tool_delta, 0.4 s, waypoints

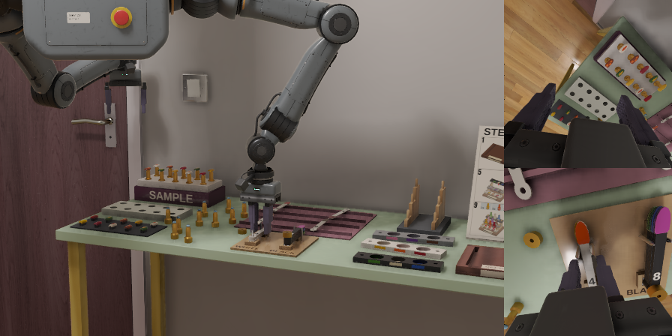R 23 552 2031, 1 100 0, 92 0 -39, 27. L -384 299 2481, 0 100 0, 99 0 13, 94. Base. Camera 582, 0 19 98, 100 0 0

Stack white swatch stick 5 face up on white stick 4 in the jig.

R516495471500499500500 L500500500 B500500500
